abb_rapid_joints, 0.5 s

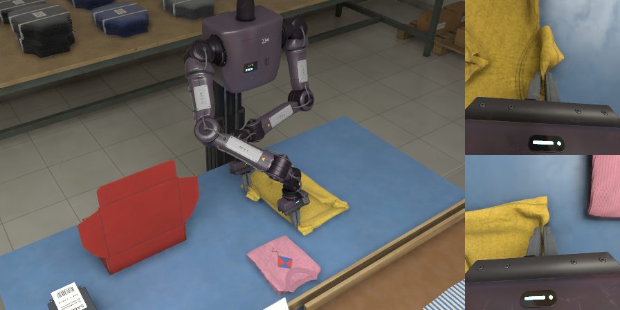R joints 47 23 -58 61 -62 -39 103, 584 -138 16, 21 6 -98, 0 -100 -6, 4. L joints 22 -1 -84 84 -5 -82 90, 316 -171 19, 37 -7 -93, 0 -100 7, 7. Torso joints 820. Base. Camera 1588 -1091 1350, -67 45 -60, 56 83 -1
T_ROB_R: MoveAbsJ [47.4,22.6,-58.2,60.5,-61.9,-39.4,102.8], vmax, fine, tool0;
T_ROB_R: g_MoveTo 4.2;
T_ROB_L: MoveAbsJ [22.5,-1.2,-83.6,84.5,-4.9,-81.8,89.8], vmax, fine, tool0;
T_ROB_L: g_MoveTo 6.9;
Set_torso [819.7];
Set_base [0.0,0.0,0.0];

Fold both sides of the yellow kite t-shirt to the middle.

T_ROB_R: MoveAbsJ [47.4,22.3,-58.3,60.3,-61.8,-39.5,102.9], vmax, fine, tool0;
T_ROB_R: g_MoveTo 0.0;
T_ROB_L: MoveAbsJ [22.3,-0.4,-83.3,85.3,-5.0,-81.9,89.6], vmax, fine, tool0;
T_ROB_L: g_MoveTo 2.0;
